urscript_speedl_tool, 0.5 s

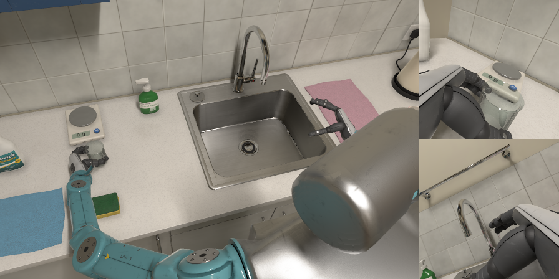R 391 785 723, -96 19 20, 11 -40 91, 96, tips 15 -12 123, 21 106 124, 4 106 125. L -351 935 649, 38 52 77, 90 0 -44, 70, tips 15 -6 124, 21 -92 126, 4 -91 125. Camera 1890, 4 79 62, 100 -5 0

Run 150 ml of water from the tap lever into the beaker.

speedl(in_tool([0.000, 0.000, 0.000, 0.00, 0.00, 0.00]), a=5) # right
rq_move(0) # right
set_thumb([0.000, 0.000, 0.000]) # right
set_index([0.000, 0.000, 0.000]) # right
set_middle([0.000, 0.000, 0.000]) # right
speedl(in_tool([0.000, 0.000, 0.000, 0.00, 0.00, 0.00]), a=5) # left
rq_move(101) # left
set_thumb([0.000, 0.003, 0.000]) # left
set_index([0.000, 0.015, -0.001]) # left
set_middle([0.000, 0.010, 0.000]) # left
